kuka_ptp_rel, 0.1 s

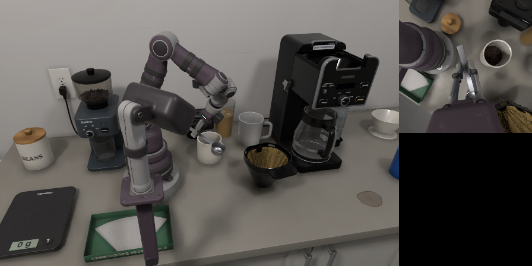R joints 11 14 -11 119 -47 69 64, 148 29 166, -33 38 -87, 71 70 3, 11. Camera 32 -668 601, 15 84 -53, 98 -17 0

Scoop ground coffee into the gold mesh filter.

PTP_REL {A1 4.91, A2 5.04, A3 7.20, A4 -3.00, A5 -4.23, A6 -2.19, A7 8.93}
GRIP(0.3)
